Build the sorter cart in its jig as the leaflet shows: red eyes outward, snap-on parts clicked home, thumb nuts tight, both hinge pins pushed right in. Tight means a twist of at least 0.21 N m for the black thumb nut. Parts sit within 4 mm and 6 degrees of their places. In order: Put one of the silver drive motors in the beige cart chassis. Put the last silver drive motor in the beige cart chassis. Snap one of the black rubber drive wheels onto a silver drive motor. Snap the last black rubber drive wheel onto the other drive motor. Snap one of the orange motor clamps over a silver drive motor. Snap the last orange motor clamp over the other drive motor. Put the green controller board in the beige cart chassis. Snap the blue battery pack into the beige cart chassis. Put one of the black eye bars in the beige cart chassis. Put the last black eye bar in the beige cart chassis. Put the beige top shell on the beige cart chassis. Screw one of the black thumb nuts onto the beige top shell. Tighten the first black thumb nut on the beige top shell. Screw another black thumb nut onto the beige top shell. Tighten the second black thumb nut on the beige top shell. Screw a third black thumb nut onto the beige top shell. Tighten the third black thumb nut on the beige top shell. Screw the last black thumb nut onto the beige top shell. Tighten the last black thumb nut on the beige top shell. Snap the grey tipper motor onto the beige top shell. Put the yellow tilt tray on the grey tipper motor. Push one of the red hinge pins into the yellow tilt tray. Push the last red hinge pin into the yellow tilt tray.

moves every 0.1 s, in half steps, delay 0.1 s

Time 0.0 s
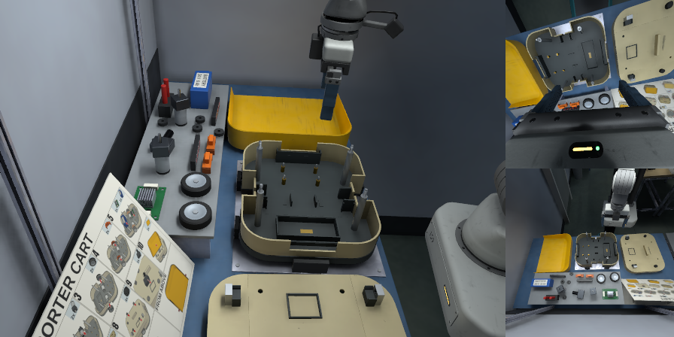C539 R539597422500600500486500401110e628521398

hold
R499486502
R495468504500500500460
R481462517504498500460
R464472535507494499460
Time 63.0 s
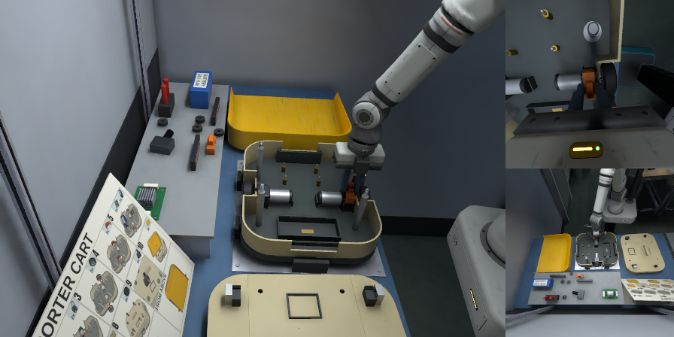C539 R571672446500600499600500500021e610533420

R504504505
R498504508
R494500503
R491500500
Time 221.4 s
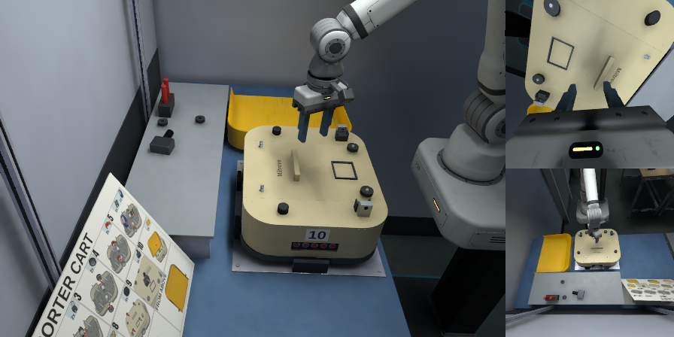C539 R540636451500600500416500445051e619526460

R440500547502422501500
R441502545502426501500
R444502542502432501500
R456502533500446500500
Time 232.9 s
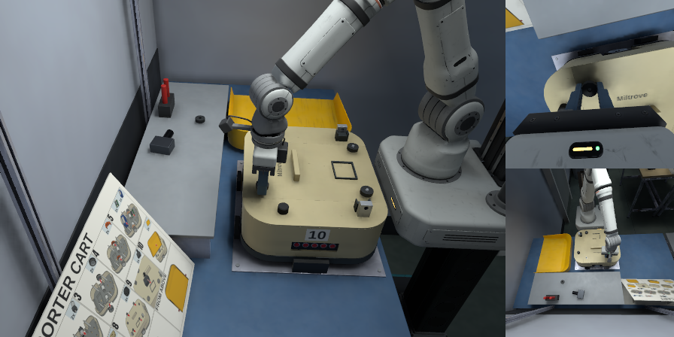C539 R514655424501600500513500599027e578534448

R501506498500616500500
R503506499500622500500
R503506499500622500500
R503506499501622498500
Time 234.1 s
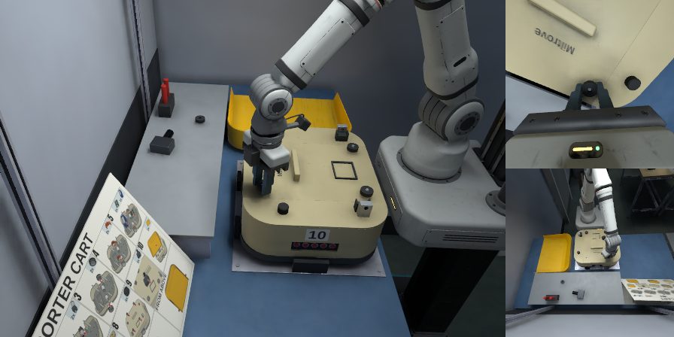C539 R513656424500600500544500410027e578534448

R505504498498622499500
R505504498498622499500
R505504498499622497500
R505504498498622499500
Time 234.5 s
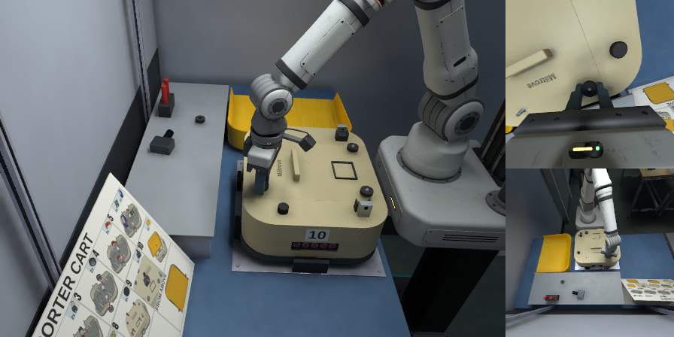C539 R513656424500600500460500408027e578534448

R505504498498622499500
R505504496498622499500
R505504496498622499500
R505504496498620499500
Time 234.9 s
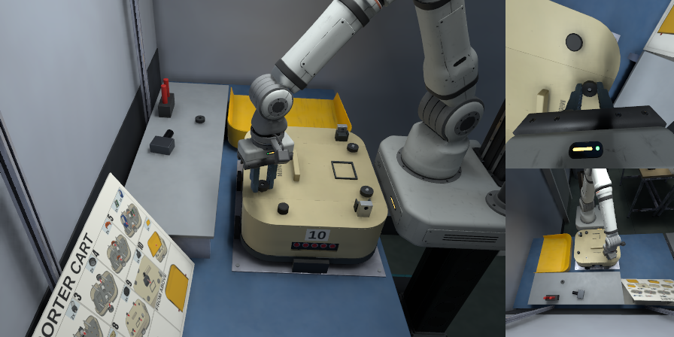C539 R513656425500600500404500472027e578534448

R505504496498620499500
R504504497498622499500
R502504497498622499500
R502504497498614499500
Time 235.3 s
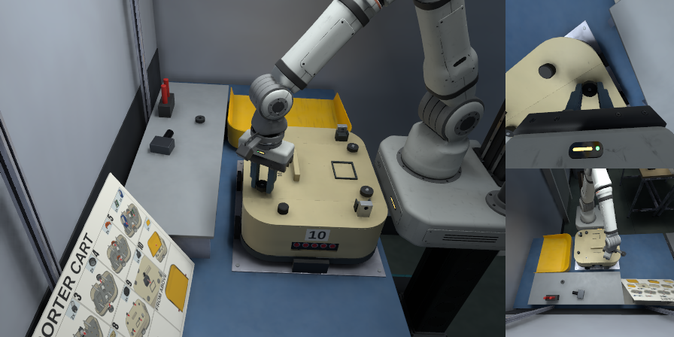C539 R514656425500600500416500554027e578534448

R502504497498574499500
R502504497500530500500
hold
hold
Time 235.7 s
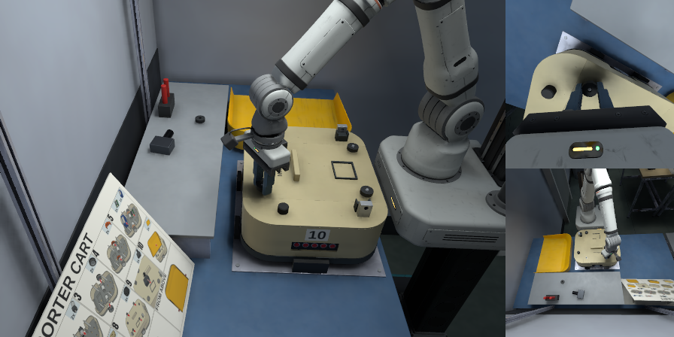C539 R514656425501600500447500585027e578534448

R502504497498450499510
R502504497498402499508
R501504498500378500500
R500500500499376502500
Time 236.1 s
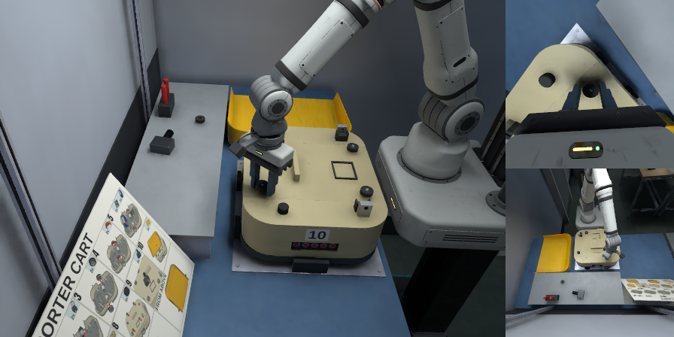C539 R514656424501600500416501554035e577534448

R500498500499376502500
R500498500500376500500
R500500500500374500500
R500500500500376500500
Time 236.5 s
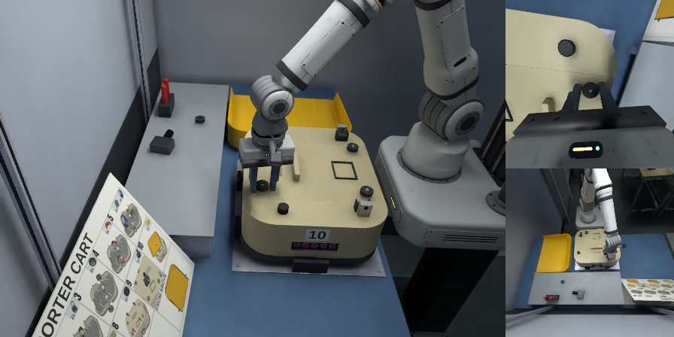C539 R514656424500600500405500467035e578534448

R502500501500376500500
R502500501500376500500
R500500500500376500500
R500500500500376500500
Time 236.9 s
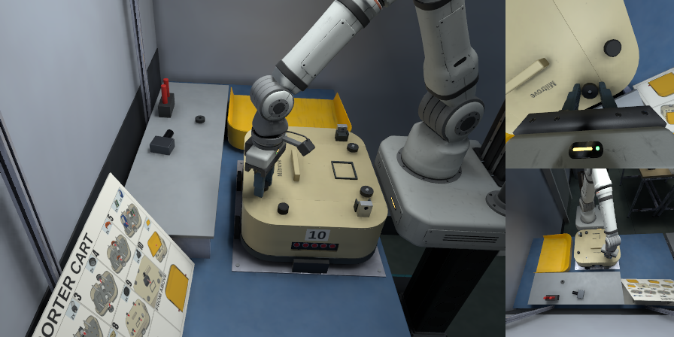C539 R514656424500600499466500406035e578534448

R500498500500376500500
R500500500500376500500
R500500500500376500500
R500500500500376500500
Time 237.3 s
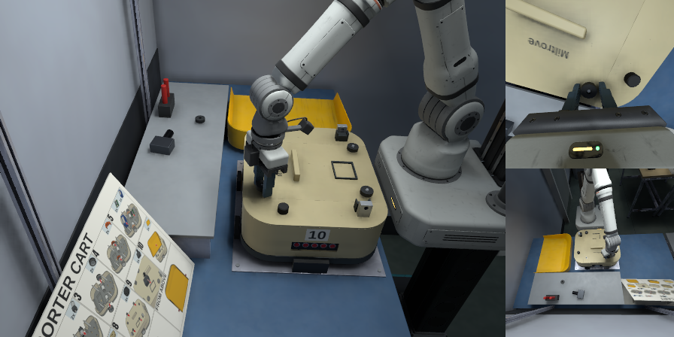C539 R514656424501600499552499415035e578534448

R500498500500374500500
R500500500499374502500
R500500500499376502500
R500500500500376500500
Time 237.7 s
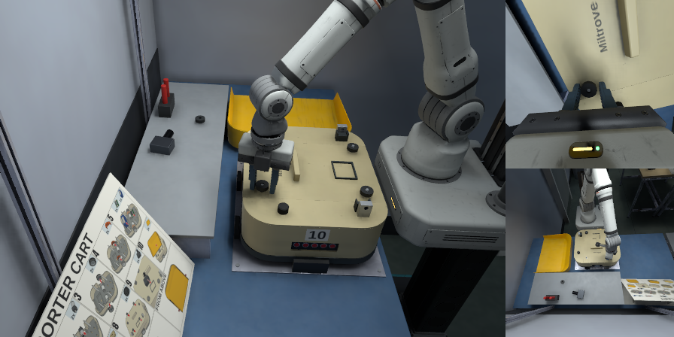C539 R514656424501600499599499488035e577534448

R500500500500376500500
R500500500500376500500
R502500501499376502500
R500498500499392502488
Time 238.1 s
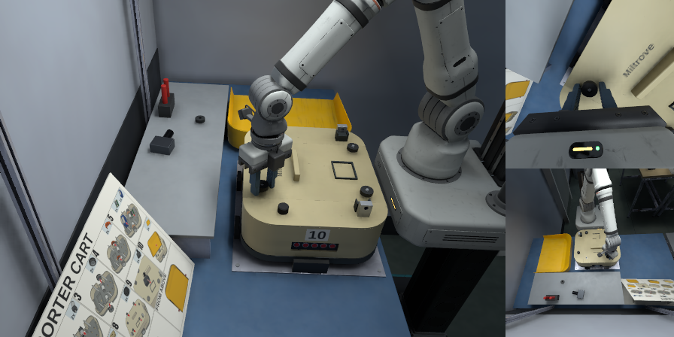C539 R514656424501600500571499570035e577534448

R500500500500476500500
R500500500500566500500
R500500500500614500500
R500500500500624500500
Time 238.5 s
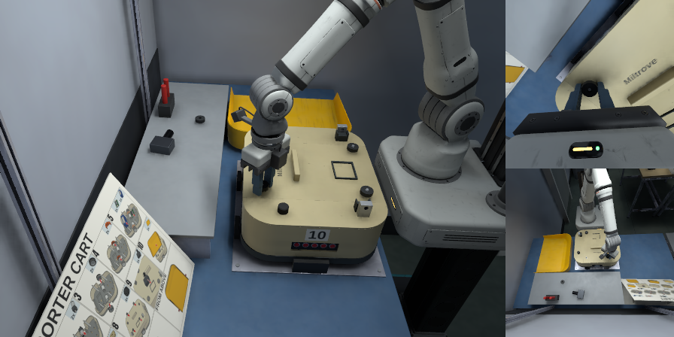C539 R514656424500600499572500570029e578534448

R502500501501624498500
R502500501501624498490
R503500502501626498500
R503500502501626498500
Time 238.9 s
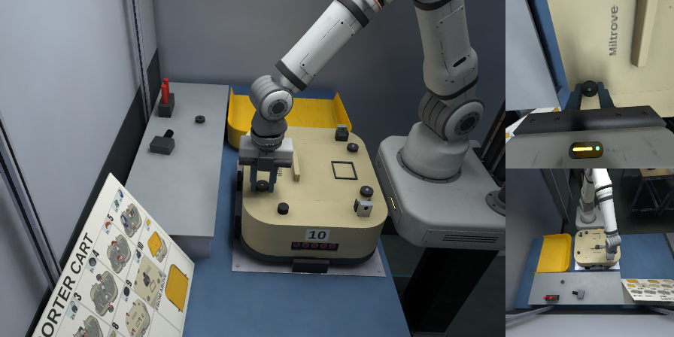C539 R513656424500600499599500488029e578534448

R503500502501624498500
R504500500499624497500
R506500501499624497500
R506500501499624497500
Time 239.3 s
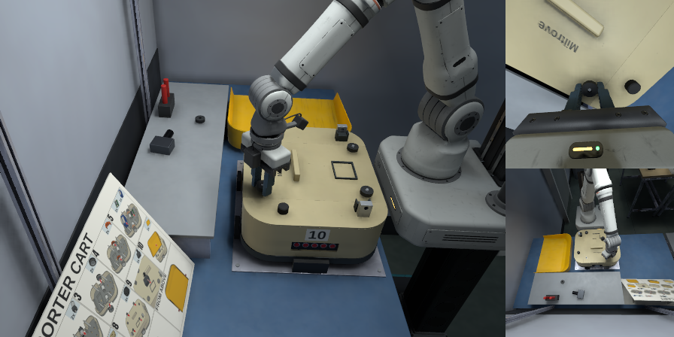C539 R513656424500600500552500415029e577534448

R507500499499624497500
R507500499498626499500
R507500499498626499500
R506500497498624499500
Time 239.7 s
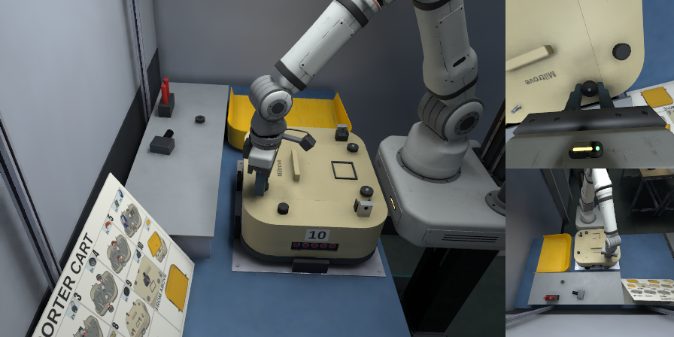C539 R513656425500600500466500406029e578534448

R506500497498624499500
R506500497498624499500
R505500496498624499500
R505500496498624499500
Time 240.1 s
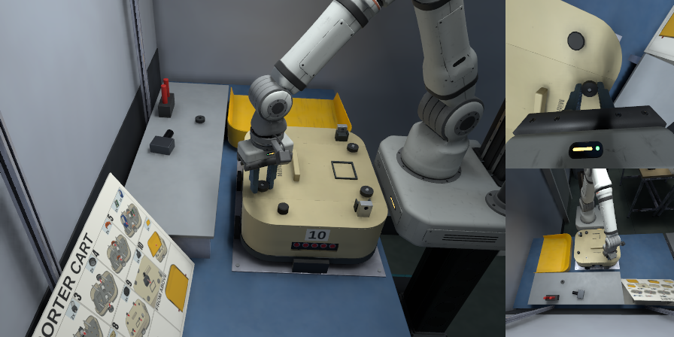C539 R513656425500600500405501468029e577534448

R505498496498624499500
R503498495498626499500
R503498495499626502500
R503498495499616502500
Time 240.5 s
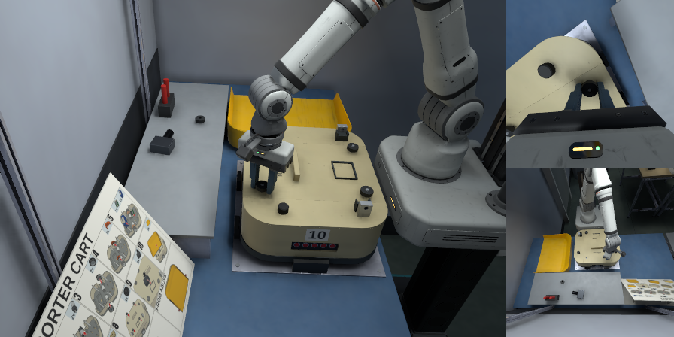C539 R514656425501600500416501554029e577534448

R500498496500574500500
R500498496500530500500
hold
hold
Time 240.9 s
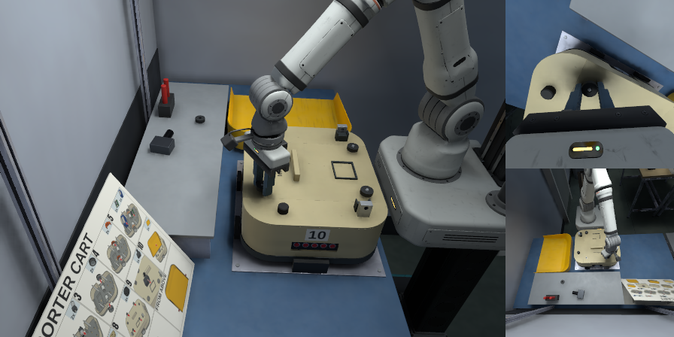C539 R514656425501600500448500585029e577534448

R500498496499448502510
R500498496499398502506
R500498496500376500500
R501498498500374500500
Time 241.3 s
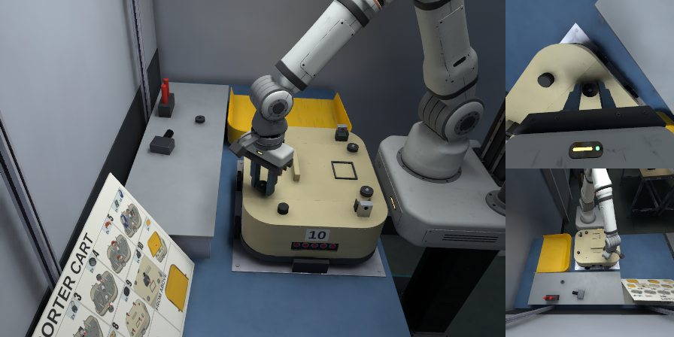C539 R514656424500600500416500554037e578534448

R500500500498374499500
R499500502498376499500
R500500500500376500500
R500500500499376502500
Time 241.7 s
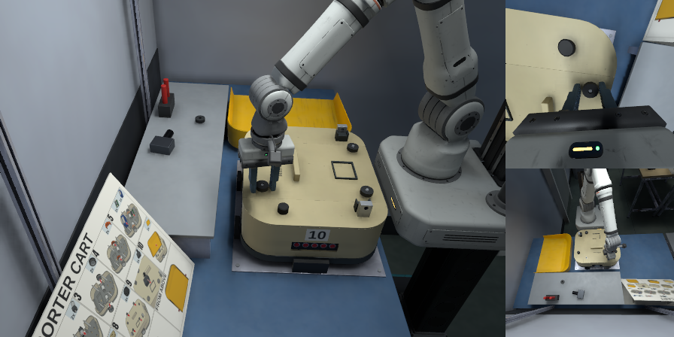C539 R514656424501600500405501467035e577534448

R500500500500376500500
R500500500500376500500
R500500500500376500500
R502500501500376500500
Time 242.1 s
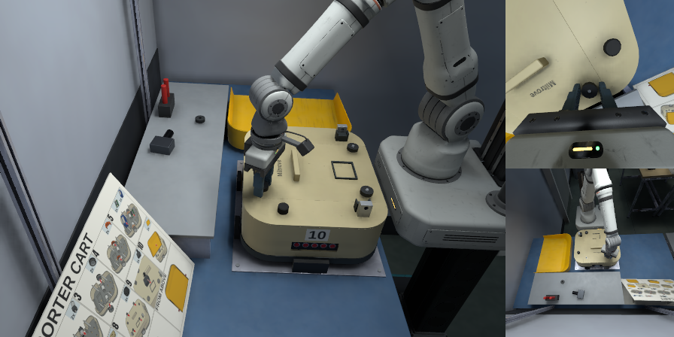C539 R514656424501600500466500406035e577534448

R502498501500376500500
R500498500500376500500
R500500500500376500500
R500500500500376500500
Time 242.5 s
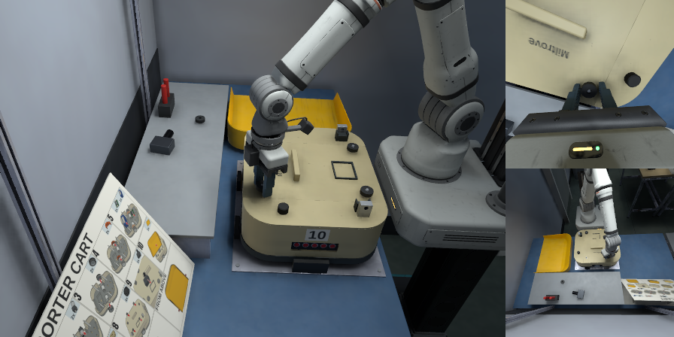C539 R514656424501600500552499415035e578534448

R500500500500376500500
R500500500500376500500
R500500500500376500500
R500500500499376502500
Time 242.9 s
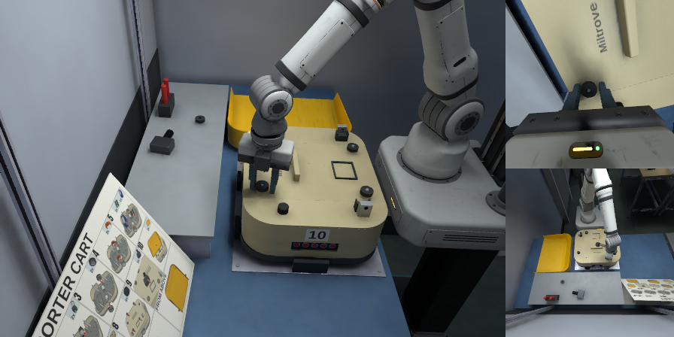C539 R514656424501600500599499488035e577534448

R500500500499376502500
R502498501500376500500
R500498500500374500500
R500500500500392500488
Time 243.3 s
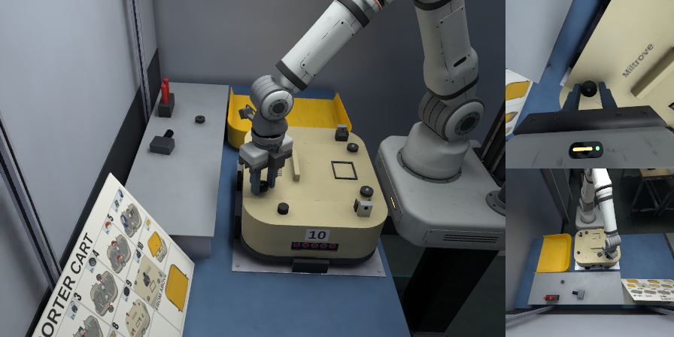C539 R514656424501600500572500570035e578534448

R500500500500476500500
R500500500500566500500
R500500500500614500500
R500500500500624500492
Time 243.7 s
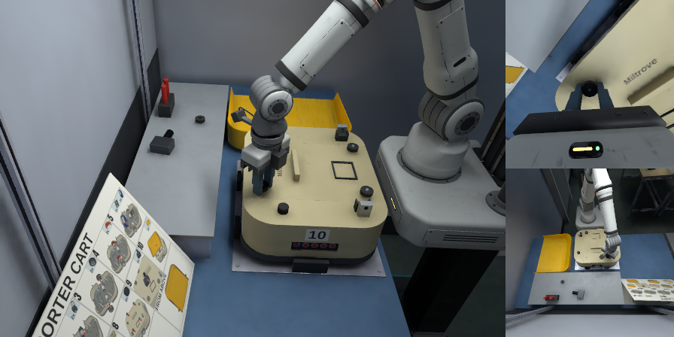C539 R514656424501600500572500570027e577534448

R502500501500624500500
R502500501500624500500
R503498502501624498504
R503498502501624498500
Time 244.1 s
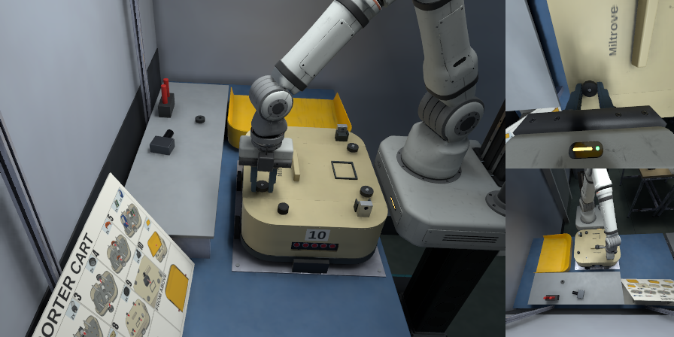C539 R513656424500600499599500488027e578534448

R503498502501626498500
R504498500500626500500
R504498500500624500500
R506498501499624497500
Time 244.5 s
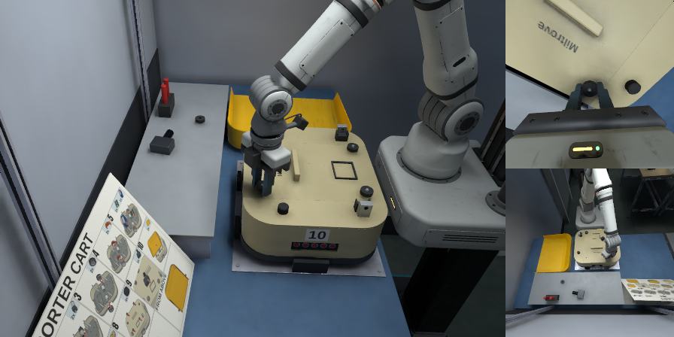C539 R513656424500600500552500415027e577534448

R507498499499624497500
R507498499499624497500
R505498498498624499500
R506498497498624499500
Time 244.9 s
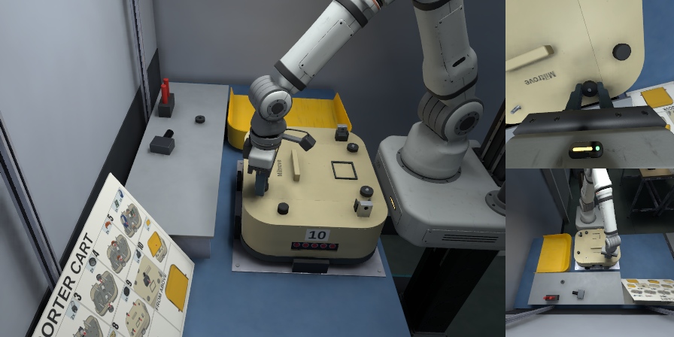C539 R513656425500600500466500406027e577534448

R506498497498624499500
R506498497498626499500
R505498496498626499500
R505498496498624499500
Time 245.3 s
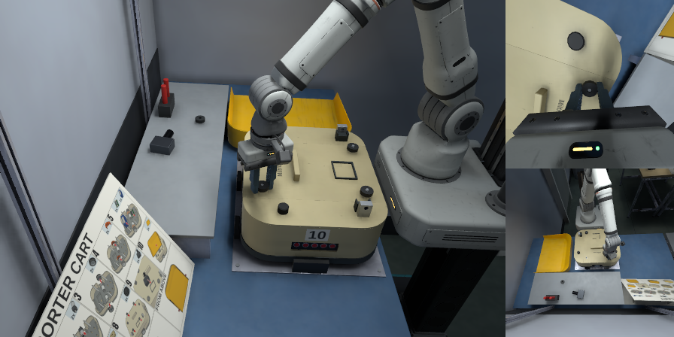C539 R513656425500600500405500468027e577534448

R505498496498624499500
R503498495498624499500
R503498495498624499500
R502498497498616499500
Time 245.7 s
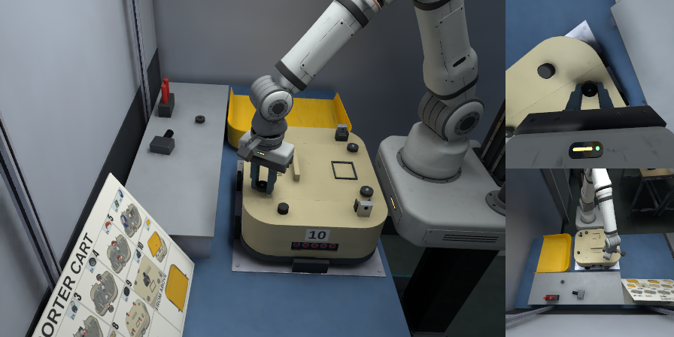C539 R514656425500600500416500554027e577534448

R502498497498574499500
R502498497498530499500
hold
hold
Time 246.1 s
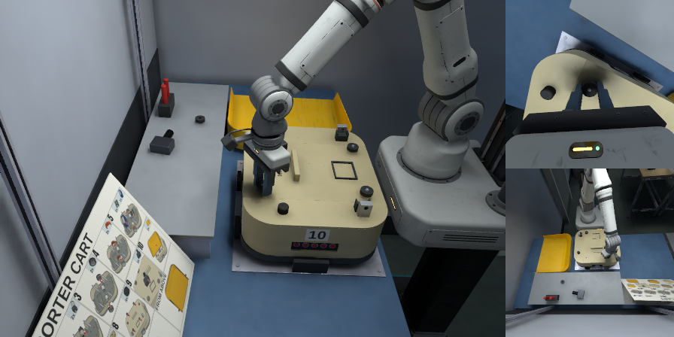C539 R514656425501600500448500585027e577534448

R502498497498450499510
R502498497498400499508
R502498497498374499500
R502498497498372499500
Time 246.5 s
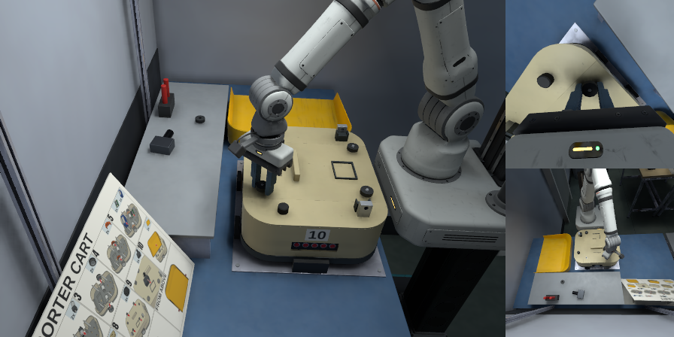C539 R514656424501600500416501555032e577534448

R500498500497374501500
R499500502499376502500
R500500500500376500500
R501500498500376500500
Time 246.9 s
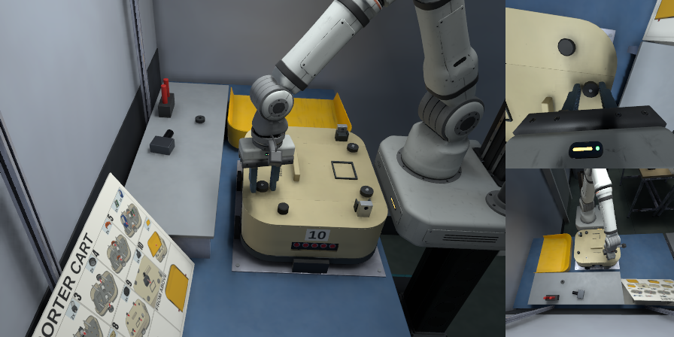C539 R514656424500600500405500467035e578534448

R500500500500376500500
R500498500500376500500
R500498500500376500500
R500500500500376500500
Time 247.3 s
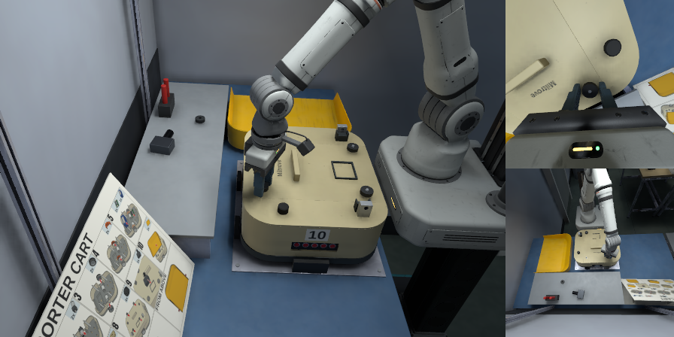C539 R514656424501600500466500406035e578534448

R500500500500376500500
R500500500500376500500
R500500500500374500500
R500500500500374500500
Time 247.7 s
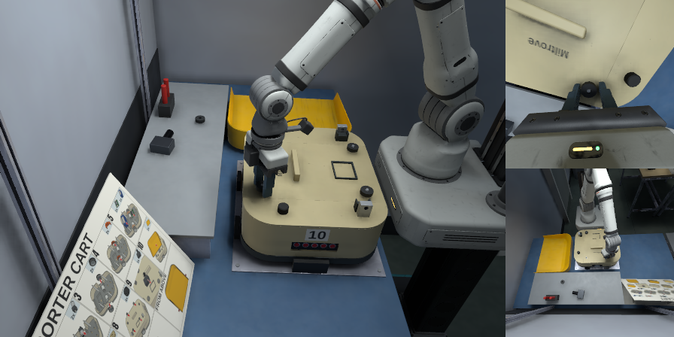C539 R514656424501600500552499415035e577534448

R500500500500376500500
R500500500500376500500
R500498500499376502500
R500498500499376502500
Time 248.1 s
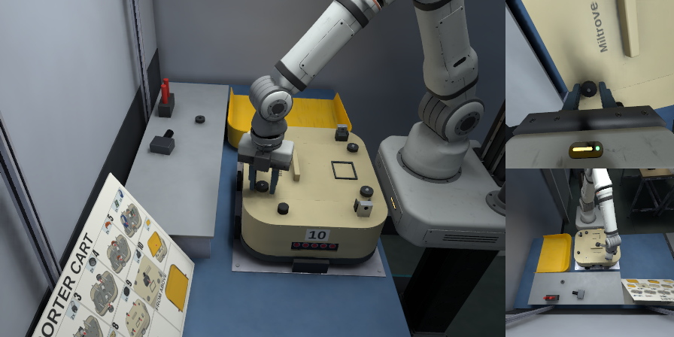C539 R514656424501600500599499488035e577534448

R502500501500376500500
R502500501500376500500
R500500500500376500500
R500498500500392500487
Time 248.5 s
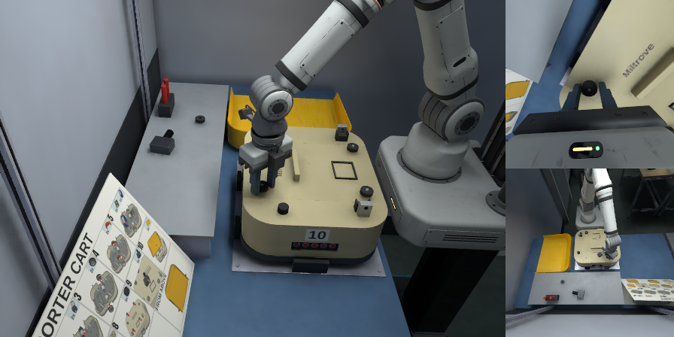C539 R514656424501600499571500570035e577534448

R500500500500474500500
R500500500500566500500
R500500500500616500500
R500500500500624500500
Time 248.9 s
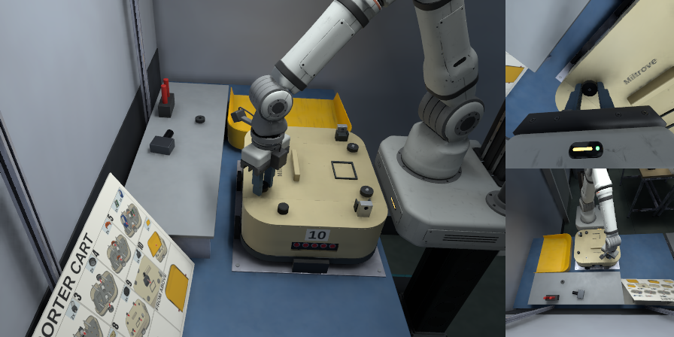C539 R514656424501600500572500570028e577534448

R502500501500624500500
R502500501500624500490
R503500502500624500500
R503500502500626500500
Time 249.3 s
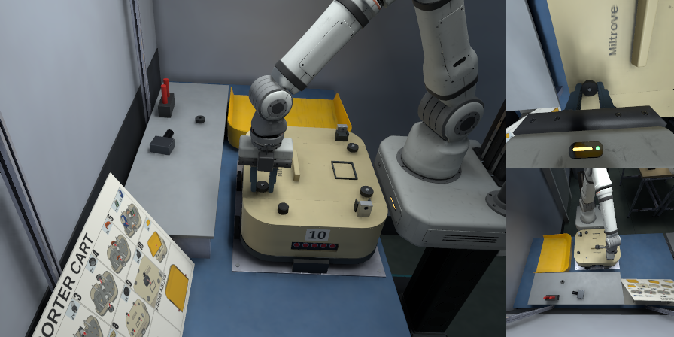C539 R513656424500600499599500488028e577534448

R503500502501626498500
R506500501501624498500
R506500501501624498500
R506500501499624497500
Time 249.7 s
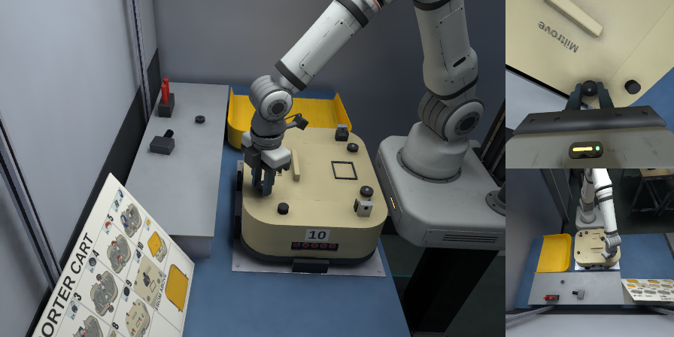C539 R513656424500600500552500415028e577534448

R505500498498624499500
R505500498498624499504
R504500497498624499500
R504500497498624499500
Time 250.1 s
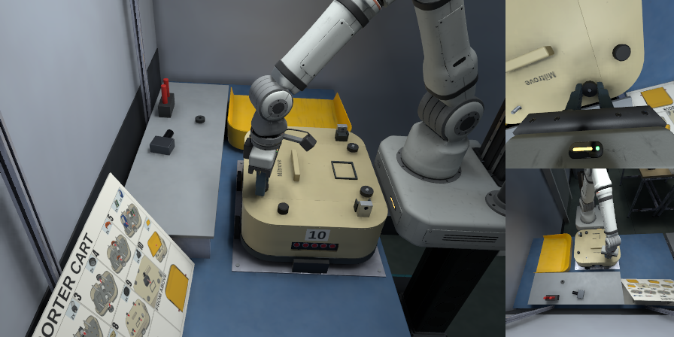C539 R513656424500600500466500406027e578534448

R504500497498624499500
R504498497498624499500
R504498497498626499500
R504498497498626499500
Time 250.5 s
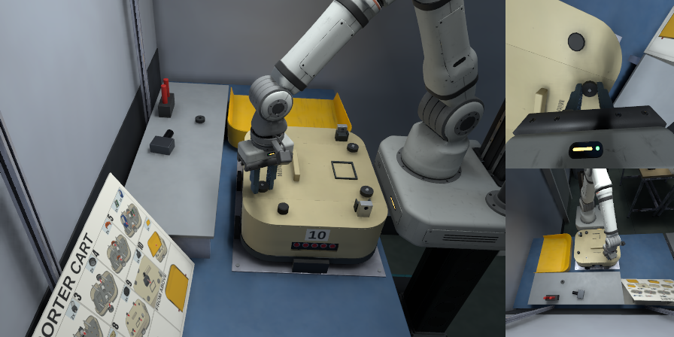C539 R513656424500600500405500468027e577534448

R504498497498624499500
R504498497498624499500
R504498497500624500500
R504498497500616500500
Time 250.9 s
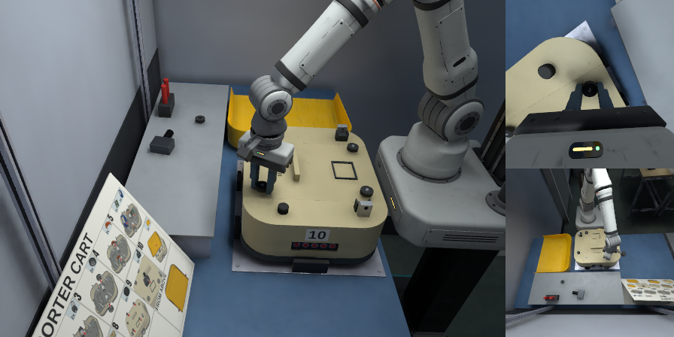C539 R513656424501600500416501554027e577534448

R504498497500574500500
R504498497500530500500
hold
hold
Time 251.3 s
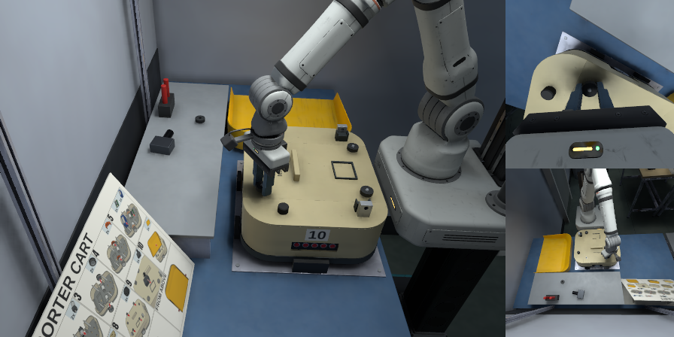C539 R514656424501600500448500585027e577534448

R504498497500450500510
R504498497500400500508
R504498497500374500500
R500500500500374500500
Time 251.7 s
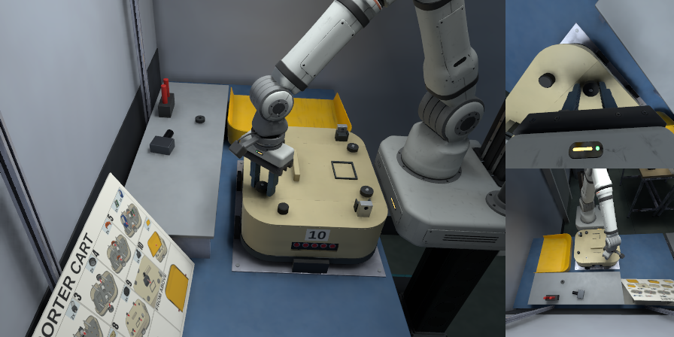C539 R514656424501600500416501554035e578534448

R498500499500376500500
R500500500498376499500
R500498500498376499500
R499500502500376500500
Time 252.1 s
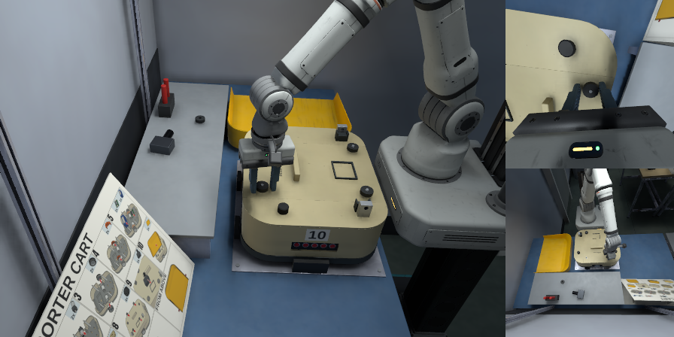C539 R514656424501600500405501467035e578534448

R500500500499376502500
R500500500500376500500
R500498500500376500500
R500500500500374500500
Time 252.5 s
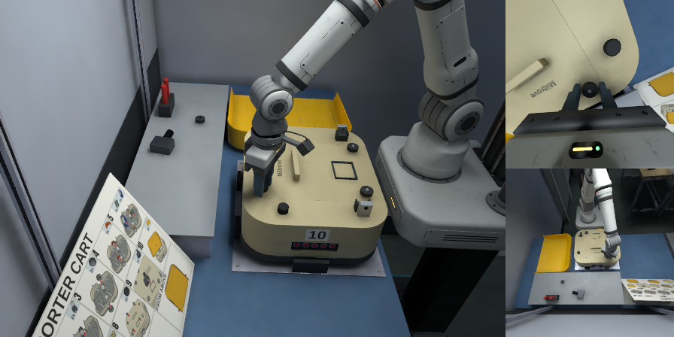C539 R514656424501600500466500406035e578534448

R500500500500376500500
R502500501500376500500
R500500500500376500500
R500500500500376500500
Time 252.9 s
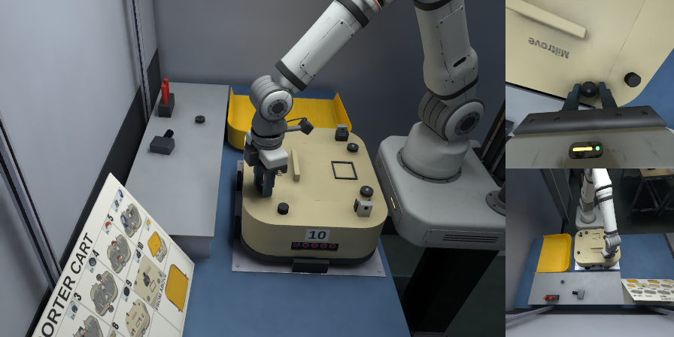C539 R514656424501600500553499415035e577534448

R500498500500376500500
R500498500499376502500
R500500500499376502500
R502500501500376500500
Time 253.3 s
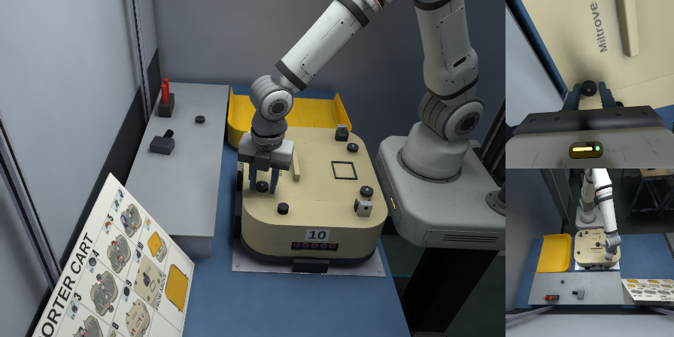C539 R514656424500600499599500488035e578534448

R500500500500376500500
R500500500500376500500
R500500500500376500500
R500500500500392500485
